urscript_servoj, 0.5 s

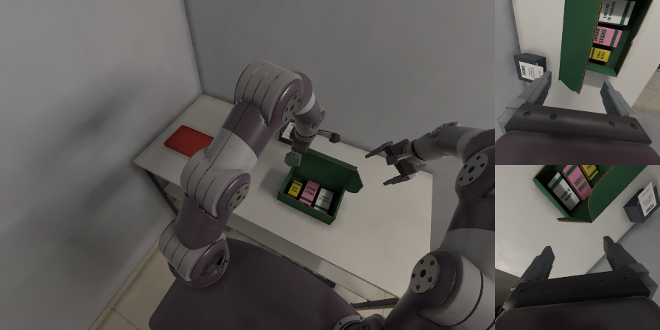R joints 4 37 17 71 24 49 13, 579 -157 254, 15 30 -94, 50 80 33, 94. L joints -12 34 9 95 -5 28 105, 539 100 238, 26 -1 -97, -97 2 -26, 94. Torso joints 802. Base. Head 29 54. Camera 7 34 848, 51 28 -81, 48 -88 0
servoj([0.0706, 0.6465, 0.3053, 1.2452, 0.4214, 0.8527, 0.2231]) # right
rq_move(0) # right
servoj([-0.2022, 0.5868, 0.1529, 1.6650, -0.0911, 0.4817, 1.8270]) # left
rq_move(0) # left
set_torso([0.802])
set_base([0.000, 0.000, 0.0000])
set_head([0.4993, 0.9497])

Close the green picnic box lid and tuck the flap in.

servoj([0.0700, 0.6471, 0.3051, 1.2447, 0.4205, 0.8521, 0.2243]) # right
servoj([-0.0218, 0.6142, 0.1357, 1.5787, 0.3149, 0.5970, 0.7897]) # left
set_base([0.000, 0.000, -0.0002])
set_head([0.4985, 0.9513])
